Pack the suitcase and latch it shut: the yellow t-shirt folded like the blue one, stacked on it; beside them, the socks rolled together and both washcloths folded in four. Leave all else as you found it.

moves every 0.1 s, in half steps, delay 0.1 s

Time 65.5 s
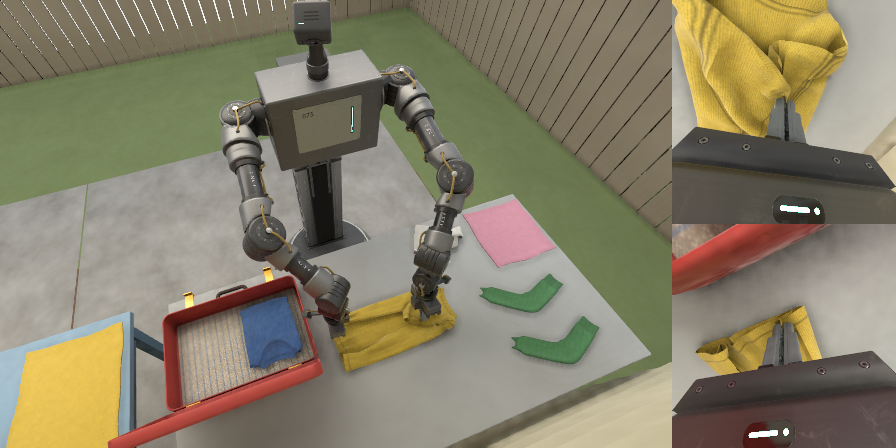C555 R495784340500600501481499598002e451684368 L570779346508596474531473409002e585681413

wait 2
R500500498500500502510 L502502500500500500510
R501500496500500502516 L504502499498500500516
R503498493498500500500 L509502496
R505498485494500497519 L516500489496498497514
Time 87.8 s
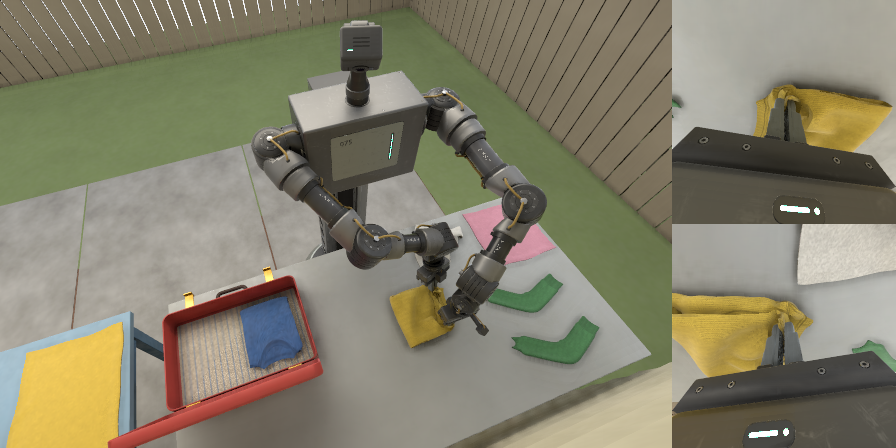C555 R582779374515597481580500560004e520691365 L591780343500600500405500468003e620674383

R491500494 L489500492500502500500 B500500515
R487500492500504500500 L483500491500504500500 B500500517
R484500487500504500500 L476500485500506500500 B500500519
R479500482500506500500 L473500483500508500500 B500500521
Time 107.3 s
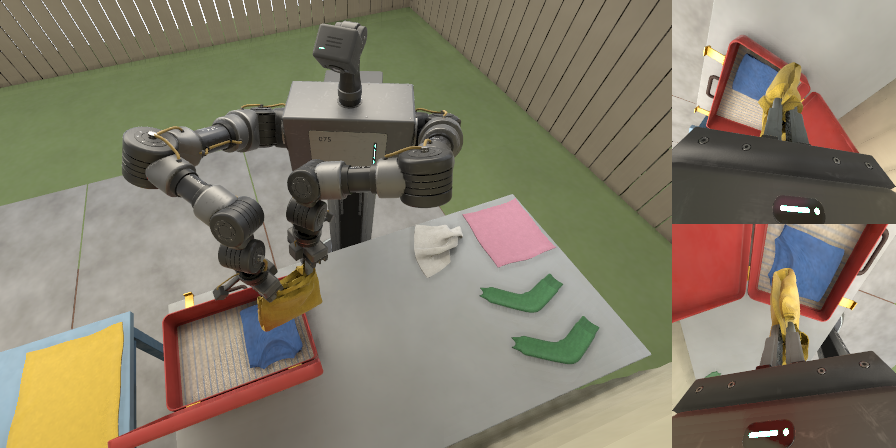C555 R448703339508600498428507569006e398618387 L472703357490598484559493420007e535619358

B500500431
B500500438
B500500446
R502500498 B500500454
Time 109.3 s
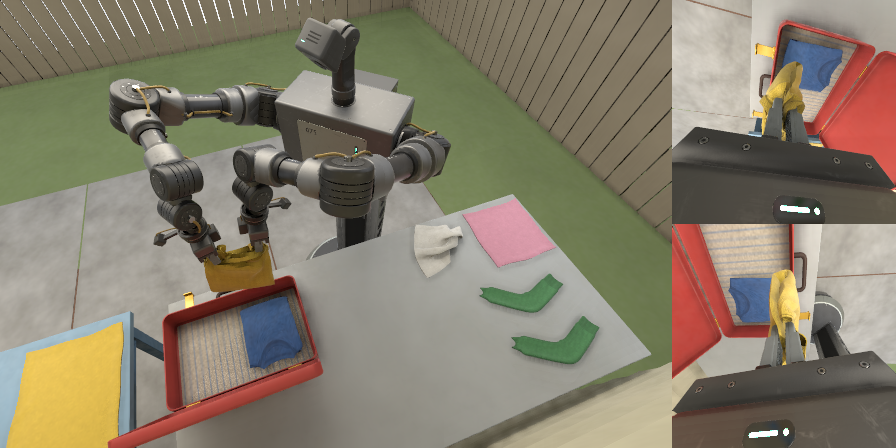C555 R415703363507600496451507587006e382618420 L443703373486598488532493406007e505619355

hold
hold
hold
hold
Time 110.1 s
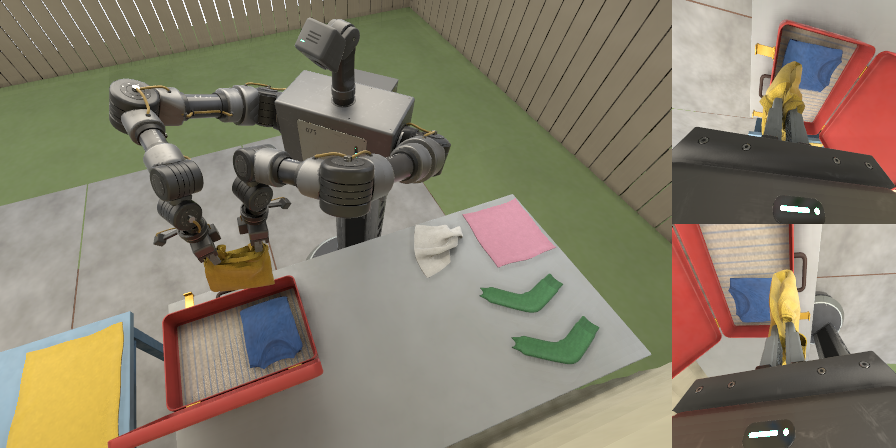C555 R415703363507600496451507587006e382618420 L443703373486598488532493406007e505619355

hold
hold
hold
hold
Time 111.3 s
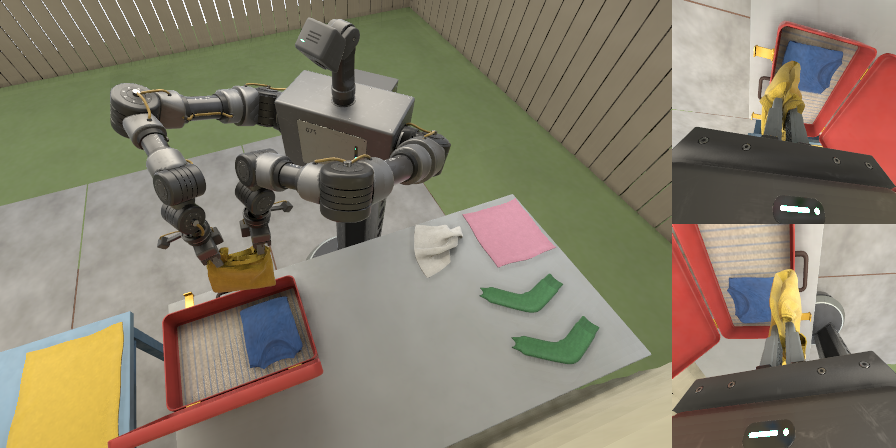C555 R416708363506600496451507587006e382622417 L444708372486598488532493406007e505623353

R509542496498502500500 L509542498
R507542497 L509542498500502500500
R505542497 L507542497
R504542499500502498500 L505544497
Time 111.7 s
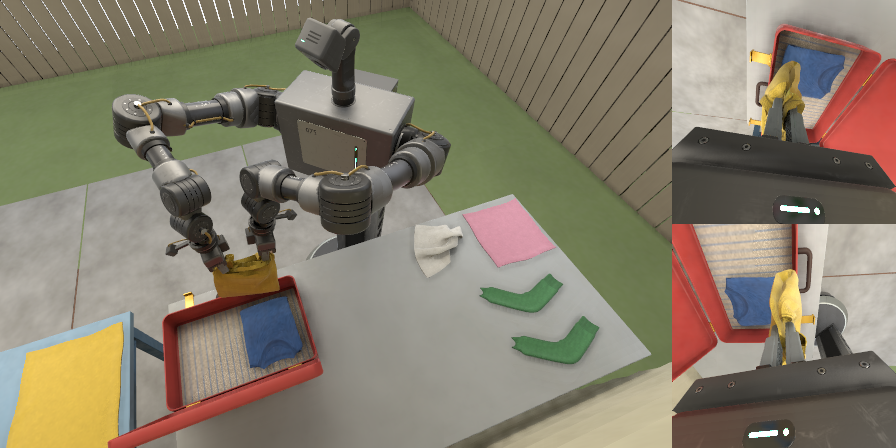C555 R417715362507600495452508587006e381626415 L445715372486598488532493406007e505627351

R502544498 L504544499
R500544498 L502546498e493526495
R500546498 L500546498
R500546498 L500546498
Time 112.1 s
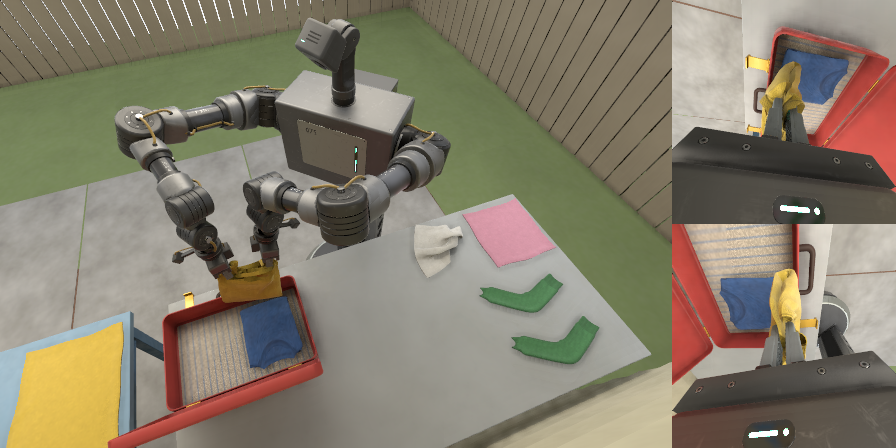C555 R418726362508600496452508588006e381634412 L446726371486598488532493405007e503635349

R502548498e502526488 L502546500
R502546498 L502546500
R502542500 L502542498
R500538498 L503538496
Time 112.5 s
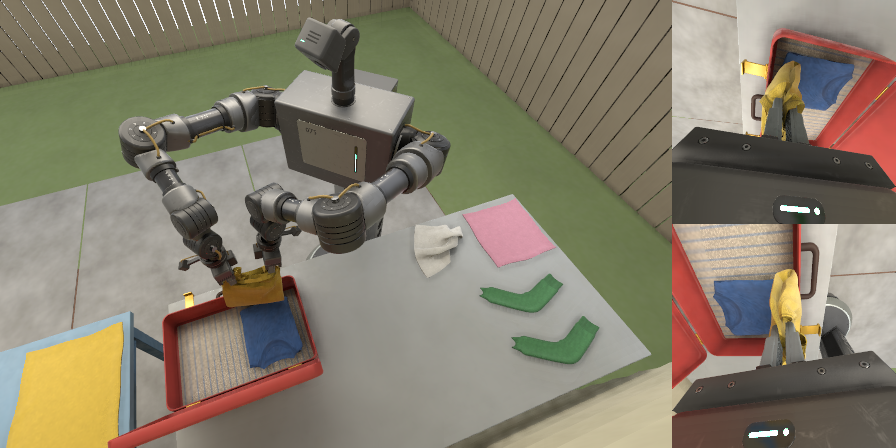C555 R418734361508600495452508588006e381638410 L446734371486598488532493405007e502640349

R501532492 L504532491
R505526483498500500500 L505526485498500500500
R512522470 L510522469
R514520460496502499500 L515520462498500500500
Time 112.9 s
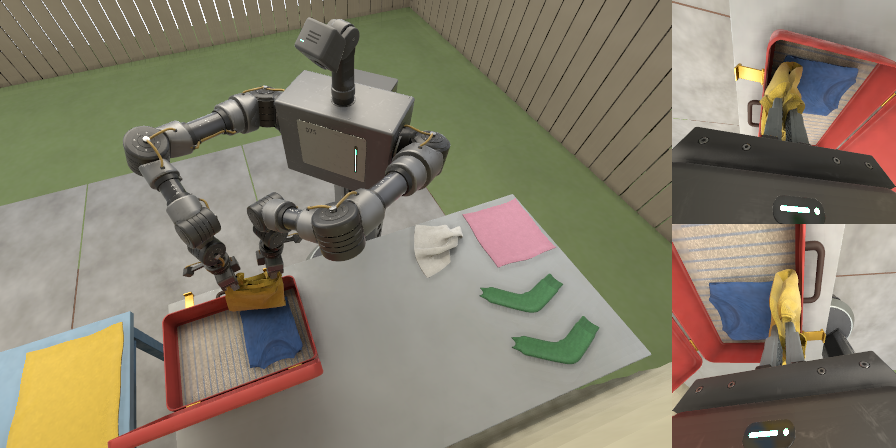C555 R419742359508600495452508587006e383644407 L447741368486598487532492405007e502646347

R516518458 L516520458498500500500
R514518460 L514518458
R513518462498500500500 L511518461498500500500e517504487
R513518462 L513518462
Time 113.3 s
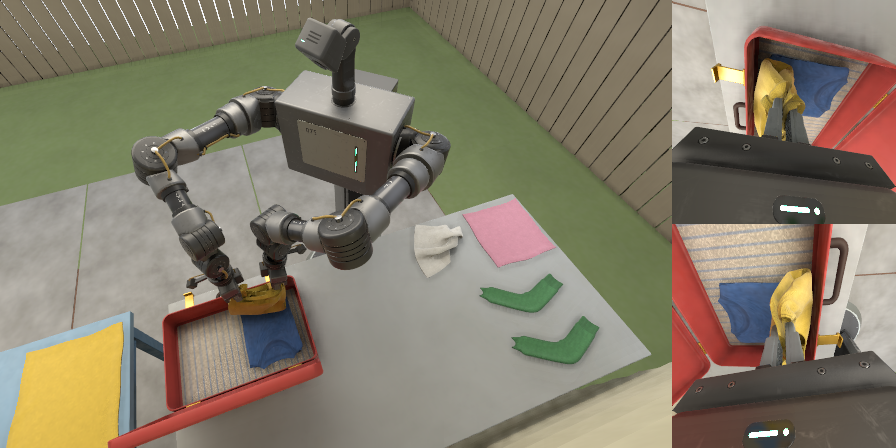C555 R421745351508599494453509588006e387647403 L449745361486598486532491406007e505648344

R513518462496500499500 L513518464498500500500
R513520464 L513518464498500500500
R513522464 L515520464
R513520464498502500500 L513522464498500500500
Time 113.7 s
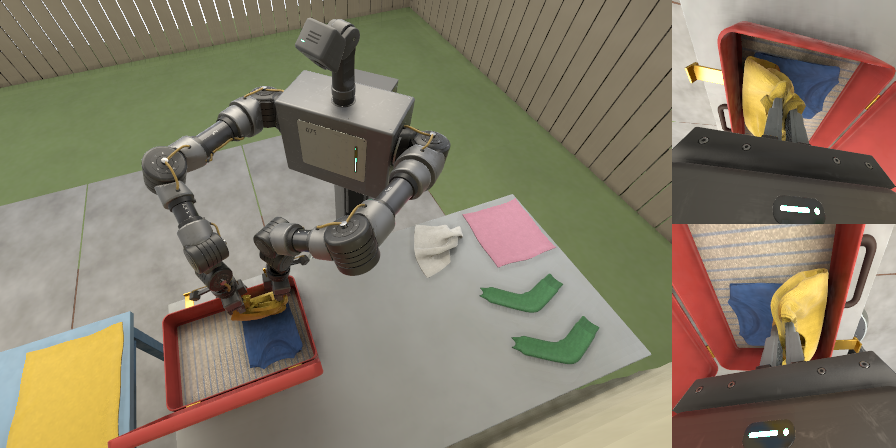C555 R424750343509599492452511587006e394652397 L452749352487598485532490406007e510651341

R513522464 L513524466
R511524465496500499500 L513524464498500500500
R511524465 L513524466498500500500
R510526467 L510524467
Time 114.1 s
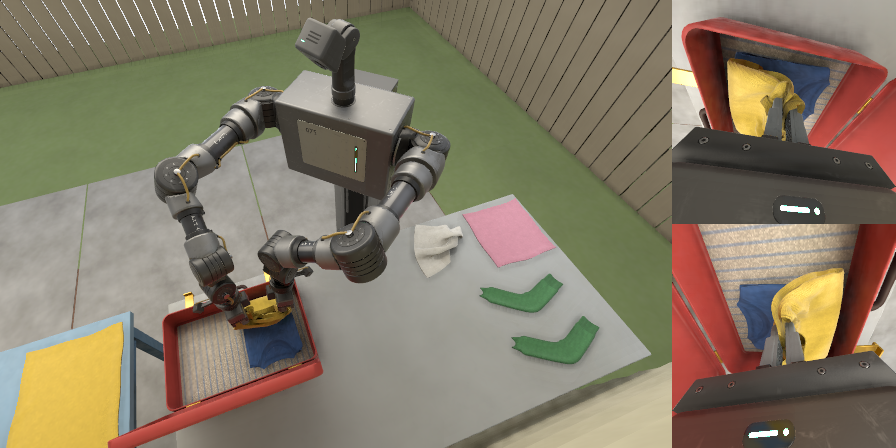C555 R426754337509599491453512587006e399656394 L454754346487598484532489406007e512653339

R510526467 L510526467498500500500
R512528468498502500500 L512528468
R512528468496502499500 L512528468498500500500
R510530469 L510530469498500500500
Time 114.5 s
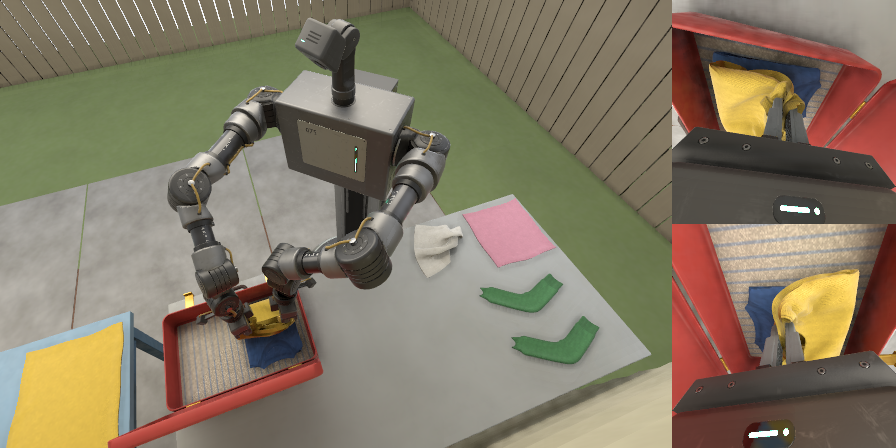C555 R429760329510599490453513587006e408663389 L457760338487598483532488406007e515658337

R509530471 L509532471e503518496
R509530471498500500500 L509532473498500500500
R509532473 L511532476
R508536477 L508534477
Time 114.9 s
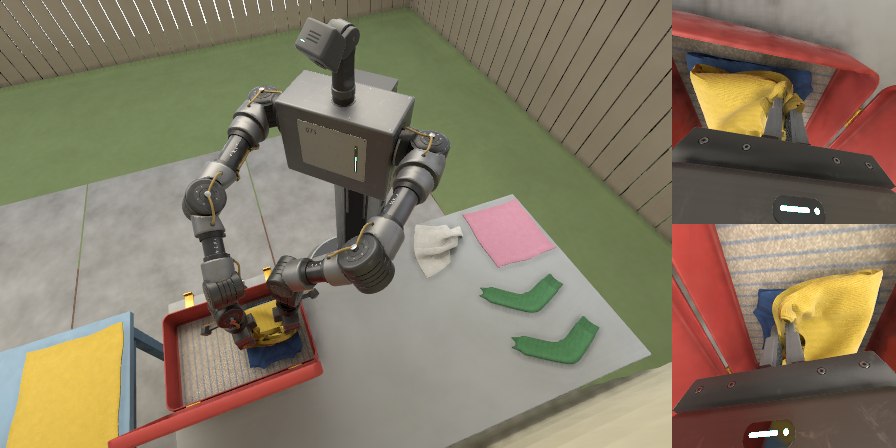C555 R430765324510599489453514587006e414668387 L458765333488598482532487406007e516661336

R508532479 L506532479e507534497
R505530483 L505530483e511540496
R504524489 L504522489
R501516492 L503514493
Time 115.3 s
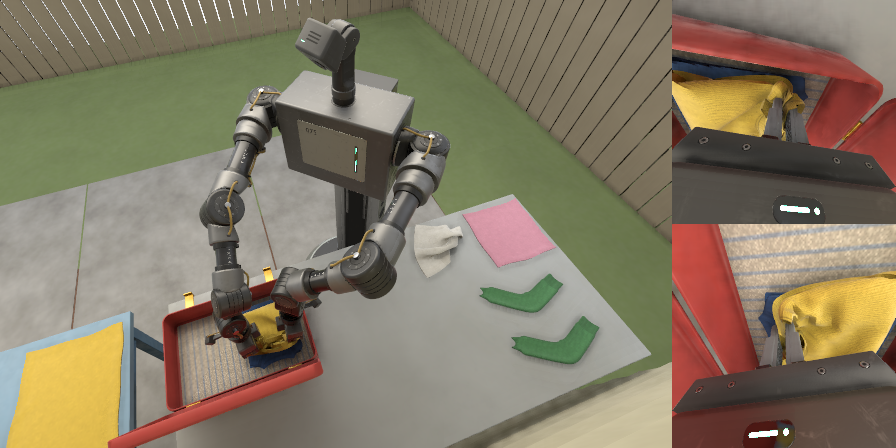C555 R432772320510599489453514587006e424676385 L460772329488598482532487406007e518668335

R501508496 L503506496
hold
hold
L500502500
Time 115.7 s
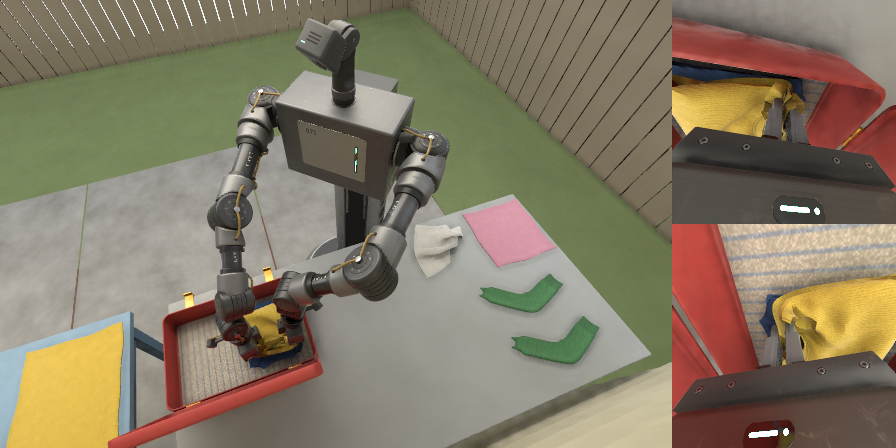C555 R432774319510599489453514587006e427679385 L460774328488598482532487406007e518670335

hold
hold
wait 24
R499494504 L499492504
R497486507 L497484507
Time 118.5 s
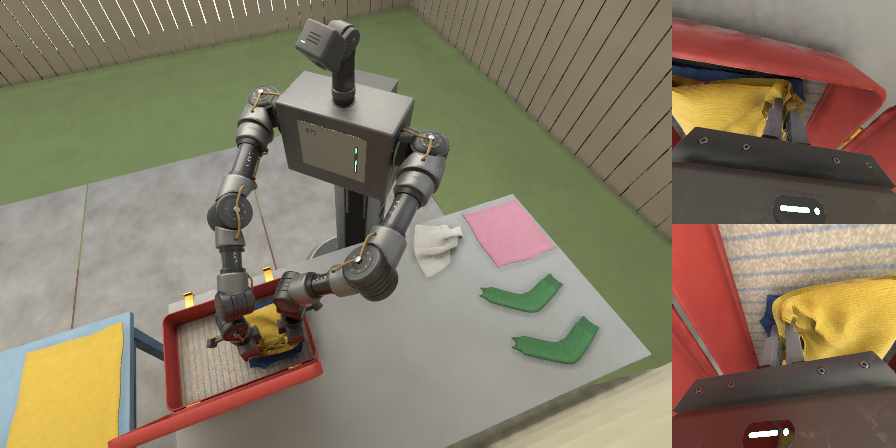C555 R432774319510599489453514587006e426679385 L460774328488598482532487406007e518670335

R493474513 L495474513
R492466519 L492466519498500498500
R491458525 L491458525
R491454529500502500500 L488456530
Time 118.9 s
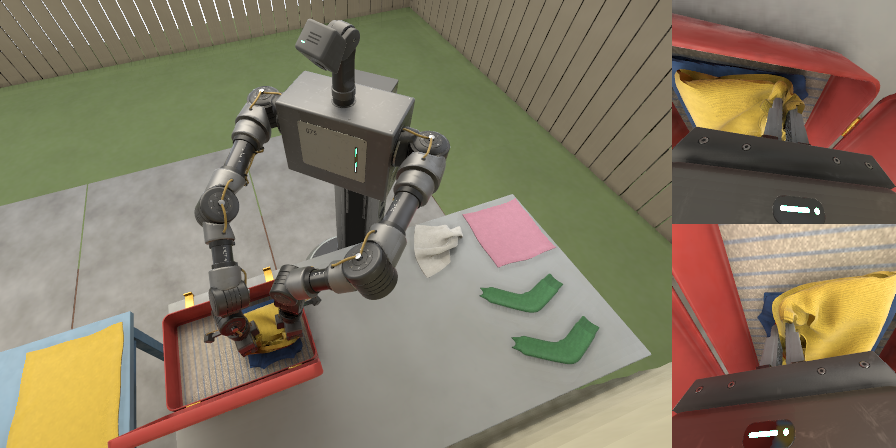C555 R431768322509599489453515587006e417671386 L459768332488598481532486406007e517666336

R490452533 L490454533
R489454535502500500500 L489456537502502500500
R489458539 L489456537504502501500
R489458539504500501500 L489458539504500501500e491466506
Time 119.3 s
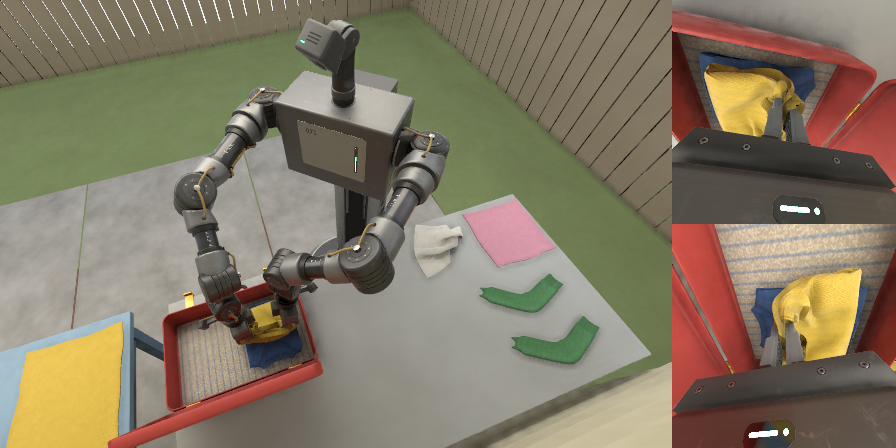C555 R429760328509599489453514587006e408664389 L457760338488598482531486406007e516661336

R488458541e453470522 L488460541
R488460543 L488460543502500500500
R488462544504500501500 L488462543504500501500
R488464544506500501500 L488462543504500501500
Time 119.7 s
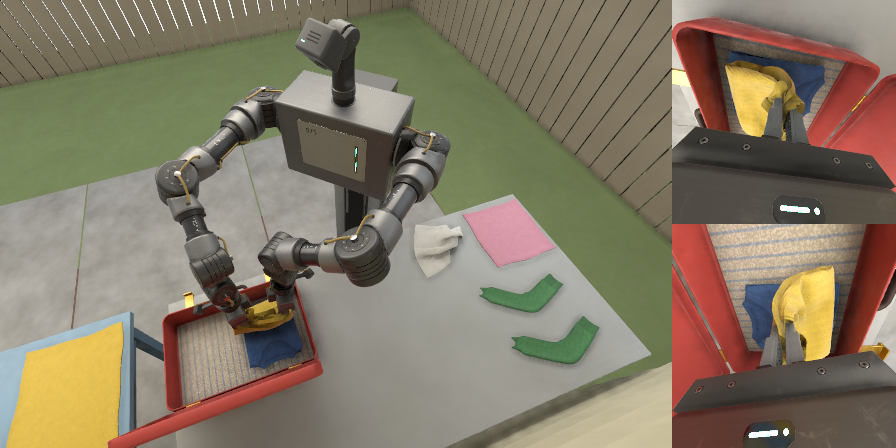C555 R426750338508599491453512587006e396656395 L454750347487598484531489406007e513654338

R490464543506502501500 L490464545504500501500
R488464544506502501500 L488462544506500501500
R487462546506500501500 L487464548506500501500
R487466548506500501500 L487466548506500501500
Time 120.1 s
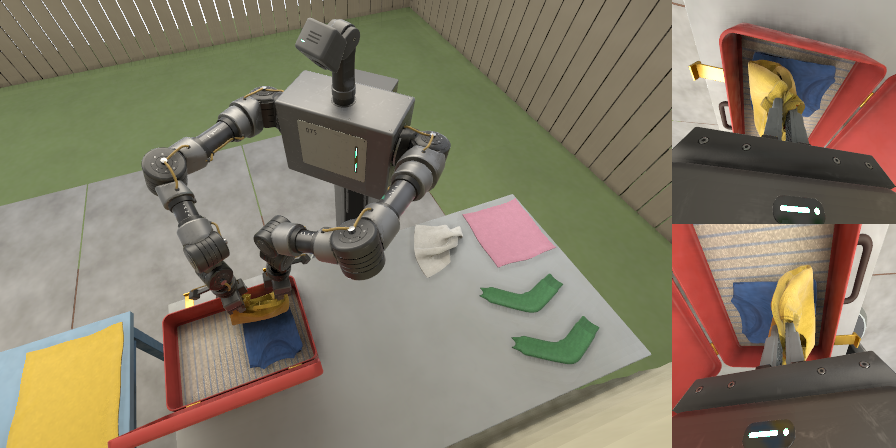C555 R424744345507600494453509588006e392651398 L452744355487598487532492405007e511650340

R489470549506500501500 L487470550506500501500
R488474551506500501500 L489474549506500501500
R488478551506500501500 L488480551506500501500
R488484553506500501500 L488484553506500503500e481488517
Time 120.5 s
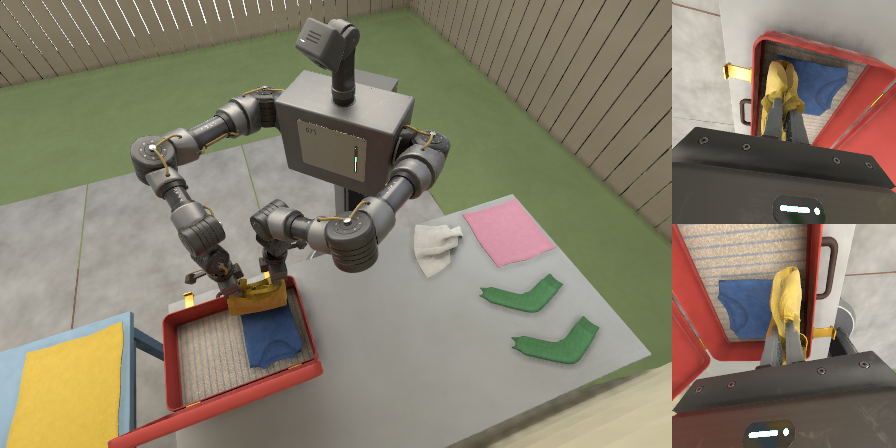C555 R421737357506600497452505588006e384646405 L449738366485599491532496405007e507647343

R488490551506502501500 L488490551
R488492544506502503500 L490492545504502501500
R491494535 L491494535
R496498524e492490511 L495498526504500501500
